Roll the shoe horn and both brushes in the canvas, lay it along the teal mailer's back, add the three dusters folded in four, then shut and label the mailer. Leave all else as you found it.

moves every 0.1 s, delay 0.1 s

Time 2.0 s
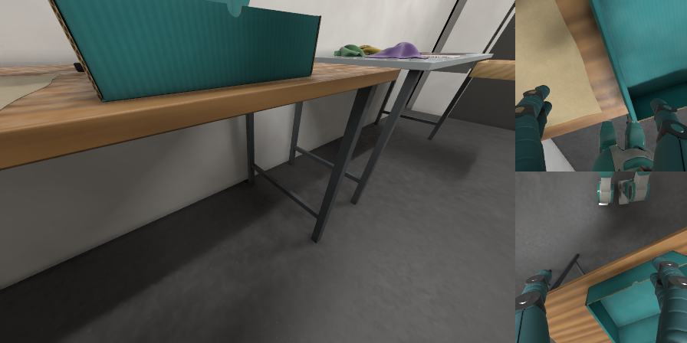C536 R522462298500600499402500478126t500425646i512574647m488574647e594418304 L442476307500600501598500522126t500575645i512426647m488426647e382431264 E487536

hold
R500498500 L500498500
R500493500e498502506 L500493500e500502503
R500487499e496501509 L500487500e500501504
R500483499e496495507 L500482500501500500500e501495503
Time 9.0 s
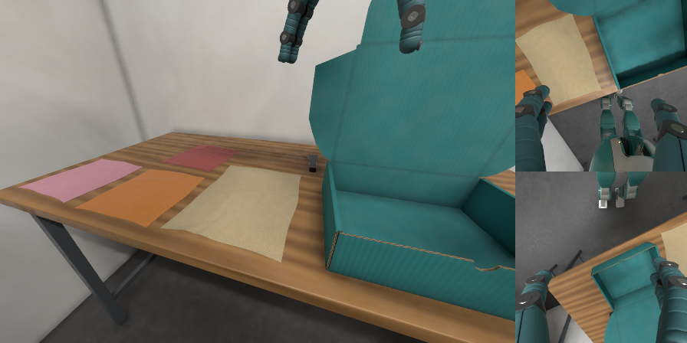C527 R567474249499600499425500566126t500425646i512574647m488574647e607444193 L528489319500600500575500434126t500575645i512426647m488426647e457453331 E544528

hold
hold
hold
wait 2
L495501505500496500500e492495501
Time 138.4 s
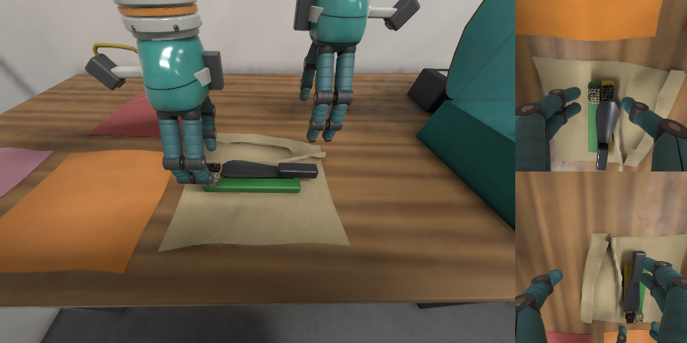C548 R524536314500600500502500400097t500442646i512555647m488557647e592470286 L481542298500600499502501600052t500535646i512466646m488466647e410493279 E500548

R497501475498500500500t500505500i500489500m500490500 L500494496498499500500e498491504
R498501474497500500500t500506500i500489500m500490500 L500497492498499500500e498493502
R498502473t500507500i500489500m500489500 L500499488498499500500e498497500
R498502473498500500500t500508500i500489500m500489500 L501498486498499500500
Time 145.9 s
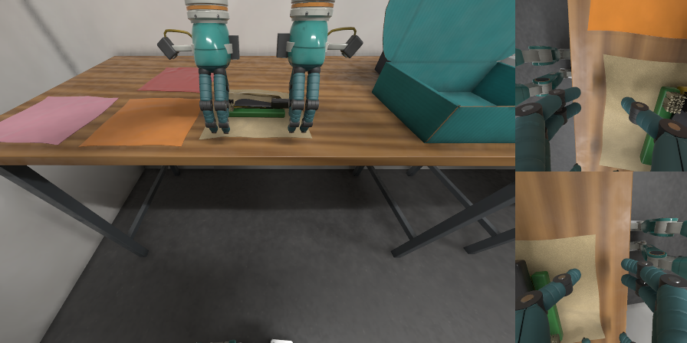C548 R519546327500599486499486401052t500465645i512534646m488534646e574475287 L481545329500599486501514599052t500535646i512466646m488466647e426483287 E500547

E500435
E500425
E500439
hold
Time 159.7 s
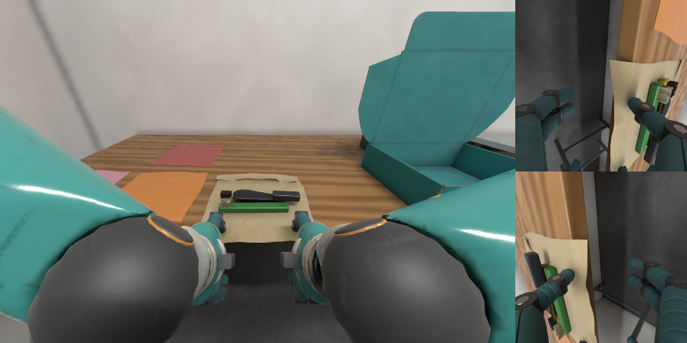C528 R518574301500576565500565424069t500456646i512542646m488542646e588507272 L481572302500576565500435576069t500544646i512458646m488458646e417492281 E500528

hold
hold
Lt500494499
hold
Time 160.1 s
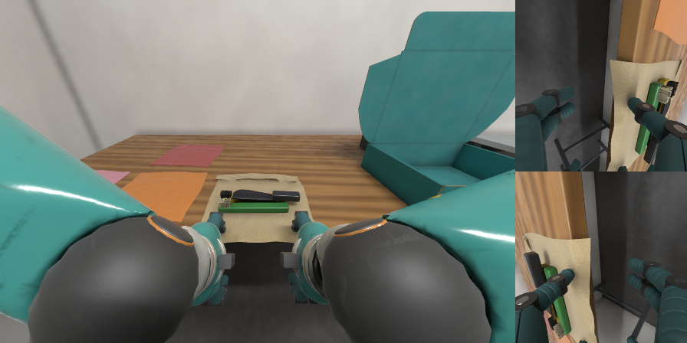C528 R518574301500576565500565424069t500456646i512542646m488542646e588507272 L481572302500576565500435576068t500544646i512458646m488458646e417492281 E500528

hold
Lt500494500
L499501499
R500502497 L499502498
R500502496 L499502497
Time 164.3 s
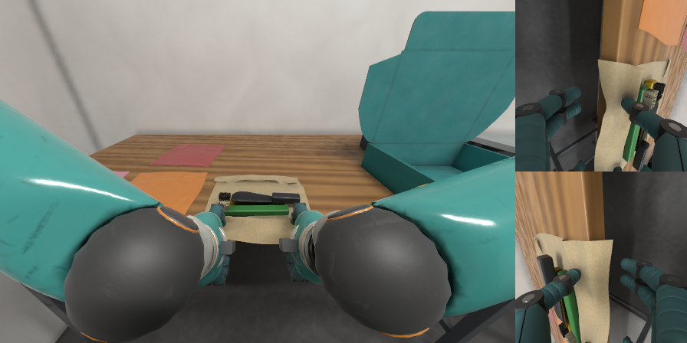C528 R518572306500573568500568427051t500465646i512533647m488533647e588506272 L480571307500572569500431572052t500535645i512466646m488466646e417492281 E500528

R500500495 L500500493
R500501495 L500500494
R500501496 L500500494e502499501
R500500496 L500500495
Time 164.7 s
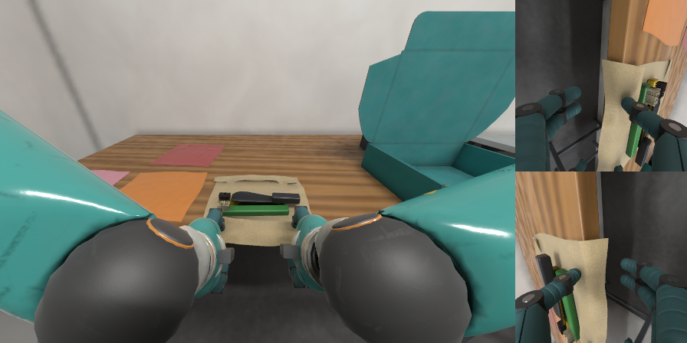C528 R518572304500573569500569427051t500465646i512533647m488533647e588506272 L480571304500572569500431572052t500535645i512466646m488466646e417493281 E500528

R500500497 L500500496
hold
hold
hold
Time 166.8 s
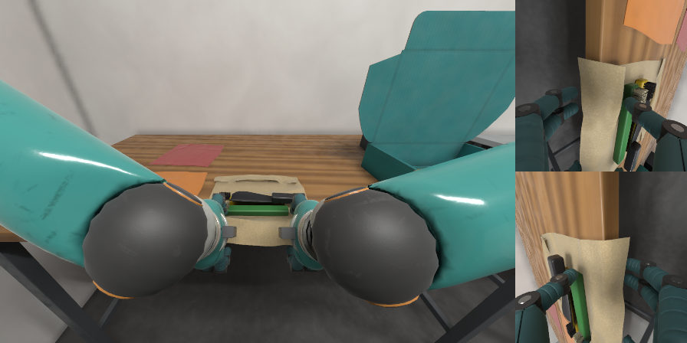C528 R518570310500572570500570428061t500460646i512538647m488538647e588504273 L480568312500572569499431572059t500539645i512462646m488462646e416489282 E500528

R500497500t500512500i500488500m500488500 L500497500t500488500i500512500m500512500
R500495500t500512500i500488500m500488500 L500496499501500501500t500488500i500512500m500512500
R500494499t500503500i500498500m500498500 L500495499t500499500i500501500m500501500
R500494499t500506498i500495499m500495499 L500494499t500494499i500505499m500505499
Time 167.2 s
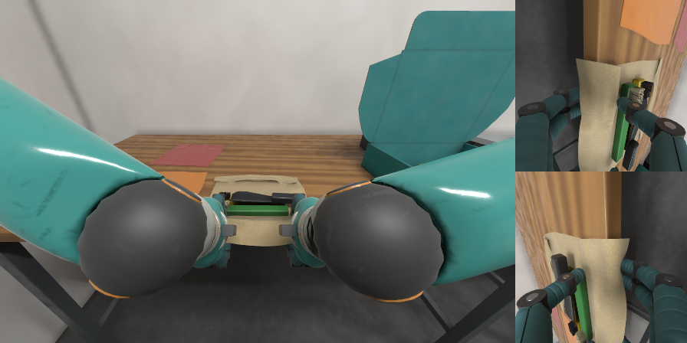C528 R518568310500572569500569428040t500471646i512528647m488528647e589503274 L480567311500572570500430572038t500528645i512472646m488473646e416488282 E500528

R500495499t500506498i500495499m500494499 L500494498t500486496i500511497m500510497
R500496498t500507499i500494499 L500495498t500479493i500517496m500517496
R500496498 L500496498t500500501i500501501m500501501
R500496498t500503500i500497500m500496500 L500496497t500502502i500499501m500499501
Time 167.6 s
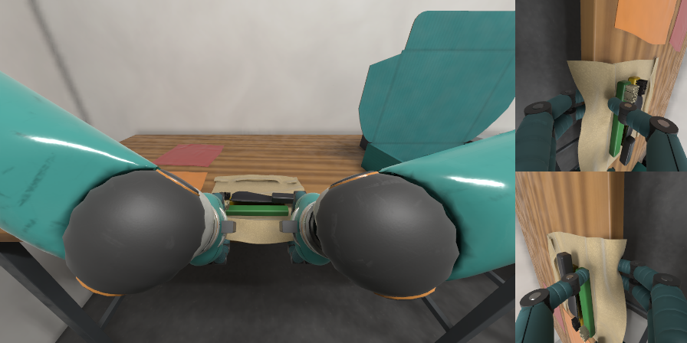C528 R518566309500572570500570428030t500477644i512524646m488524646e589502274 L480564310500572570500430572014t500514641i512483644m488483644e416487282 E500528

R500497497t500503500i500496500m500496500 L499496497t500511505i500493503m500493503
R500498496t500498501i500500501m500500501 L499498497i500497501m500497501
R500499497 L500499497t500504501
R500499498m500502500
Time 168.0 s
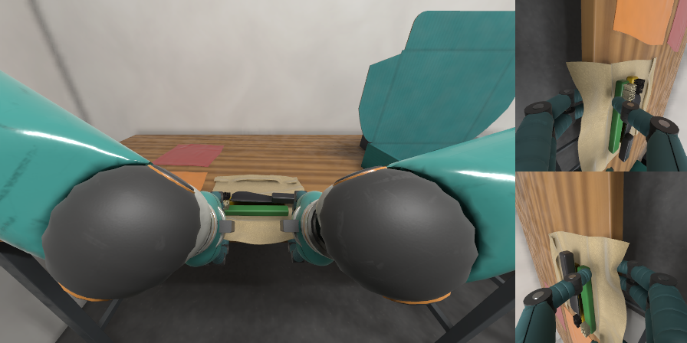C528 R518565308500572570500570428026t500478645i512522646m488522647e589502274 L480563309500572570500430572029t500523646i512477646m488477646e416486282 E500528

hold
L500500500
hold
hold
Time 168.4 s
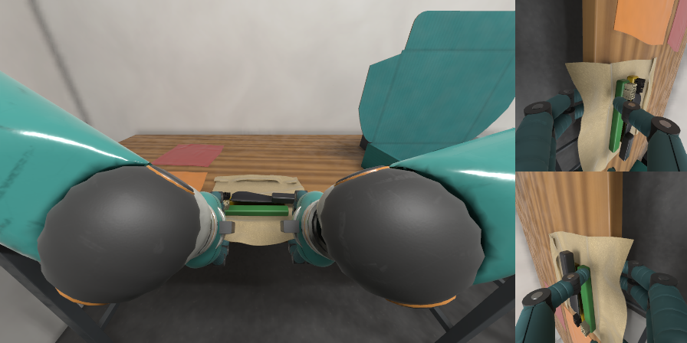C528 R518564308500572570500570428030t500476645i512523647m488523646e589502274 L480563309500572570500430572030t500524645i512477646m488477646e416487282 E500528

hold
R500501499t500504500i500495500m500496500 L500501499t500495500i500505500m500505500
R500502498 L500502498
R500503497t500505500i500495500m500496500 L500502497t500495500
R500502498t500505500i500494500m500495500 L500502498t500495500i500505500m500505500
R500502498t500504500i500495500 L500502498t500495500i500505500m500505500
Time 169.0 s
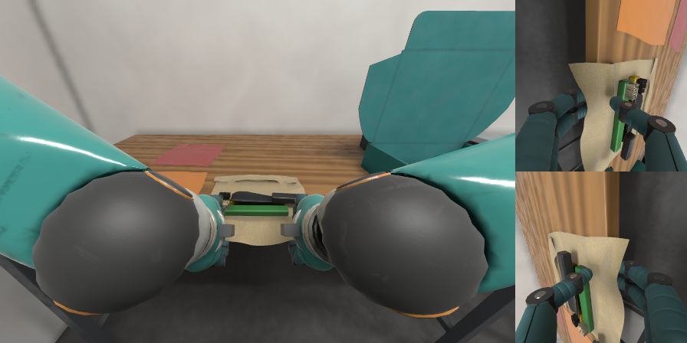C528 R518565307500572569500569428020t500481645i512518647m488519646e589502274 L480564308500572570500430572019t500519645i512482646m488482646e416487282 E500528

R500502498t500504500i500494500m500496500 L500502498t500495500
R500502498t500504500i500494500m500495500 L500502497t500495500i500505500m500505500
R500502497t500504500i500494500 L500502497t500495500i500505500m500505500
Rt500504500i500494500m500495500 L500502497t500495500i500505500m500505500
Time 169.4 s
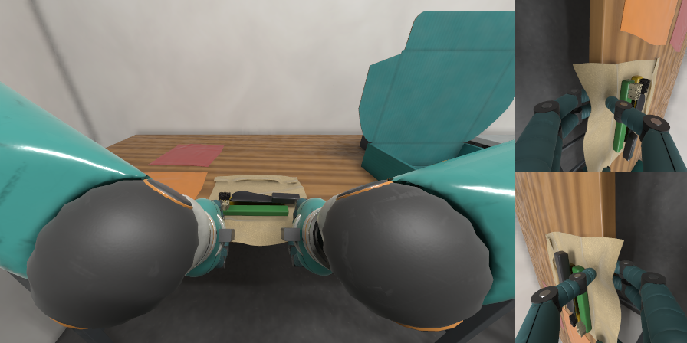C528 R518566306500572570500570428009t500486645i512511647m488514646e589503273 L480565307500572570500430572008t500513645i512488647m488488647e416488282 E500528

R500501498t500504500i500494500m500495500 L500502498t500495500i500505500m500505500
R500502498t500504500i500494499m500495500 L500502498t500495500i500505500m500505500
R500502498t500504500i500494499m500495500 L500502498t500495500i500505500m500505500
R500501499t500504500i500494500m500495500 L500501498t500495500i500505500m500505500
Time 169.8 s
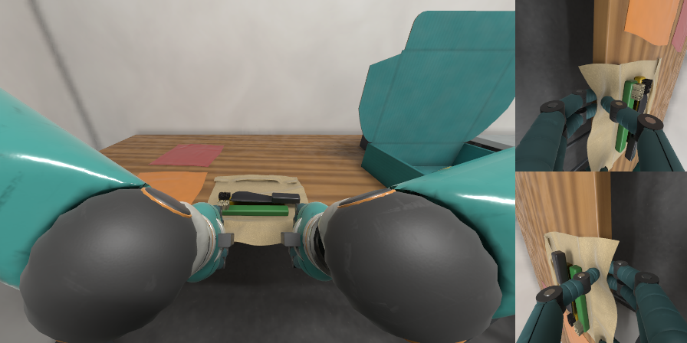C528 R518567305500572570500570428000t500491645i512504646m488508647e589504273 L480565306500572570500430572000t500507646i512493647m488493647e416489282 E500528

Rt500504500m500495500 Lt500495500i500505500m500505500
Rt500505500m500495500 Lt500495500i500506500m500506500
Rt500506500m500495500 Lt500493497i500506498m500505498
Rt500503499m500497499 Lt500483491i500514493m500513493
Rt500512494i500490495m500491496 Lt500474485i500521489m500520489
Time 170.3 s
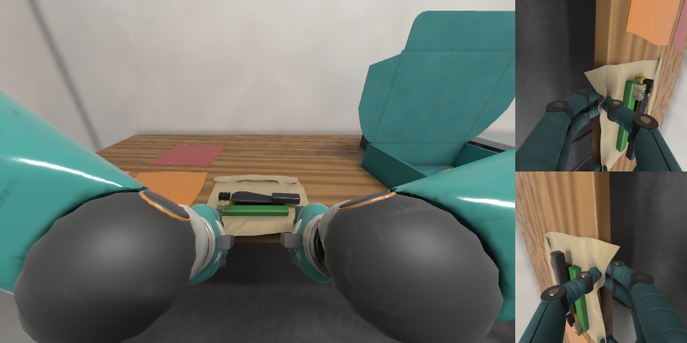C528 R518567305500572570500570428000t500492647i512504648m488505648e589504273 L480565306500572570500430572000t500506647i512495648m488495648e416489282 E500528

Rt500520489i500483491m500483492 Lt500473483i500522488m500521489
Rt500527484i500478488m500479489
hold
Ri500479488m500480489 L500500500
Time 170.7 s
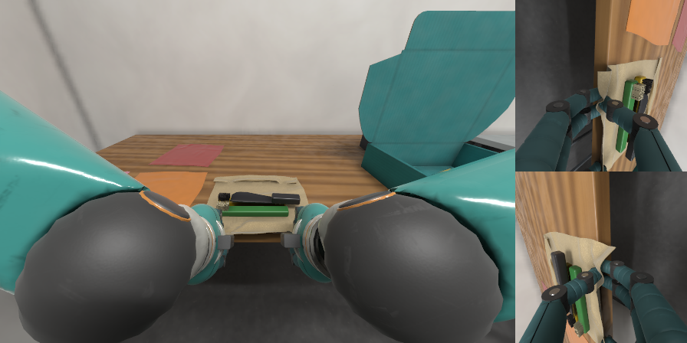C528 R518567305500572570500570428000t500494646i512502648m488504647e589504273 L480565306500572570500430572000t500505646i512495648m488497647e416489282 E500528

hold
R500498500 L500498501
R500494500499500500500 L500493501499500500500
R500488501497500500500 L500488502497501500500e497485502
R500484502495500500500 L500484504495501500500e496479502
R500482503494500500500 L500482507493500500500
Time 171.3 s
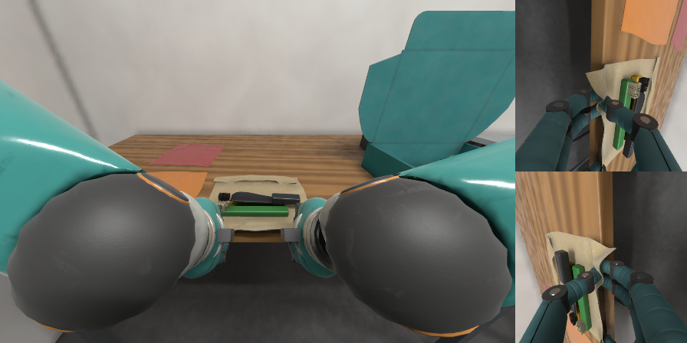C528 R518563305500574567500567426000t500494646i512502648m488504647e590500274 L480562306500574568501432574000t500505646i512495647m488497647e415484282 E500528

R500483505492500500500 L500483509491500500500
R500486508490500500500 L499486510490500500500
R500488511489500500500 L500488511490500500500
R500491511490500500500 L500491511490499500500
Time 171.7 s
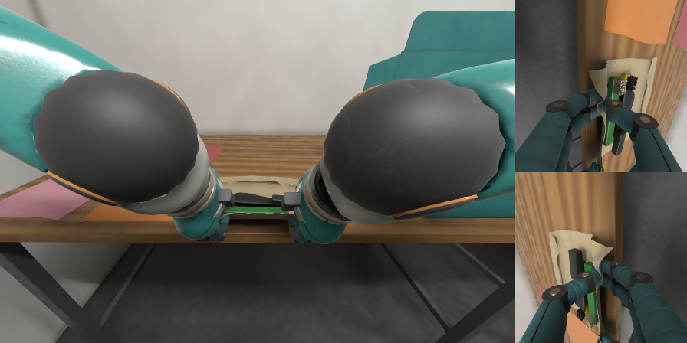C528 R518557307500581559500559419000t500494646i512502648m488504647e591495276 L480556309501581558501442581000t500505646i512495647m488497647e413477282 E500528

R500493512490500500500 L500493511490500500500
R500495511489500500500 L500495511490500500500
R500495511490500500500 L500496511490500500500
R500497511490500500500 L500497512489500500500
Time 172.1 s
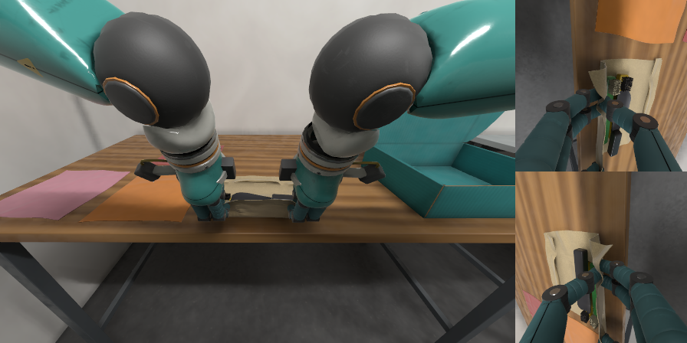C528 R518554312500590543500543410000t500494646i512502647m488504647e590488278 L480552314500590544500456590000t500505646i512496647m488497647e412471282 E500528

R500497512490500500500 L500497512490500500500
R500498511490500500500 L500498511490500500500
R500498511489500501500 L500499511490500500500e506495502
R500498510489500501500 L500499511490500500500
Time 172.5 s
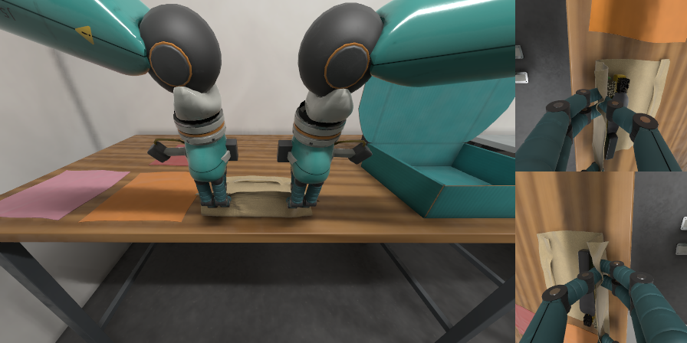C528 R518553317500596529500529404000t500494646i512502647m488503647e588486279 L480552319500596529500471596000t500505646i512496647m488498647e414469283 E500528

R500499510490500500500 L500499510490500500500
R500501510490500500500 L500500510490500500500
R500502509490500500500 L500502510490500500500
R500502509490500500500 L499503510490500500500
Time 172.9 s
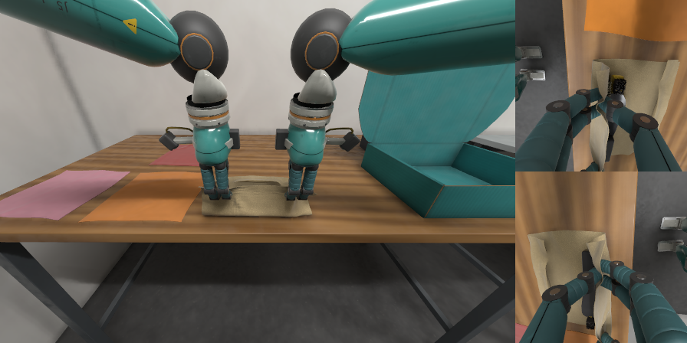C528 R518553321499599513500513401000t500494646i512502647m488503647e583485281 L481551323501599513500487599000t500504646i512496647m488498647e418470284 E500528

R500503509490500500500 L500503509490500500500
R500503510490500500500 L500503509490500500500
R500504510490500500500 L500504509490500500500
R500504509491499500500 L500504510490500501500
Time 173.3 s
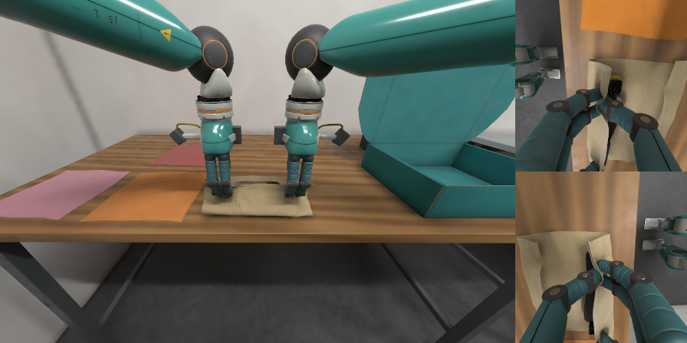C528 R518555325499600497500497400000t500494646i512502647m488503647e576486283 L480553327501600498500502600000t500504646i512496647m488498647e424474286 E500528

R500504508492500500500 L500504509491500501500
R500503507493500499500 L500503507493500500500
R500502505495500500500 L500502505495500500500
R500502502497500500500 L500502503497500500500
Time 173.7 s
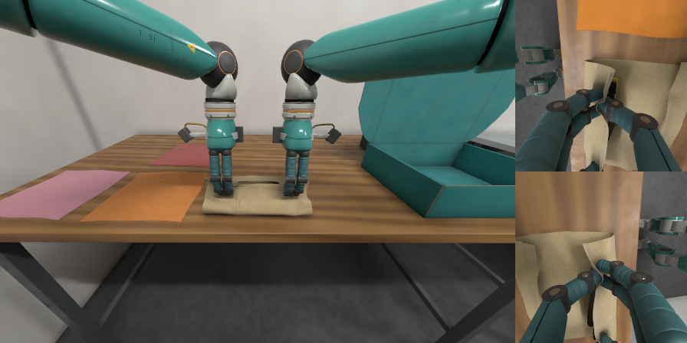C528 R518556328500599486500486401000t500494646i512502647m488503647e570487284 L481554330500599486501514599000t500504646i512496647m488498647e430477286 E500528

R500501501 L500501501
hold
R500500500500500500500
hold
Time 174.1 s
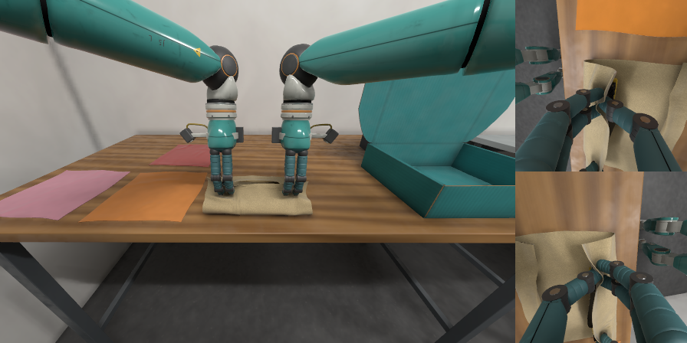C528 R518556329500599483500483401000t500494646i512502647m488503647e568487284 L480555331500599483501517599000t500504646i512496647m488498647e433478286 E500528

hold
R500500502 L500501502
R500500503 L500501503
R500500503 L500501503
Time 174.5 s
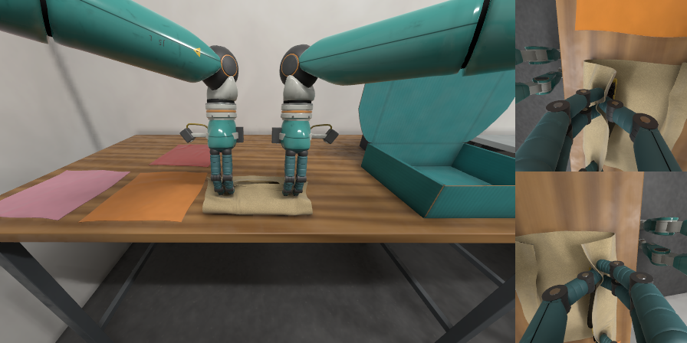C528 R518557329500599483500483401000t500494646i512502647m488503647e567487284 L480555331500599483501517599000t500504646i512496647m488498647e433479286 E500528

R500501503 L500500502
L500500501
R500500500
hold
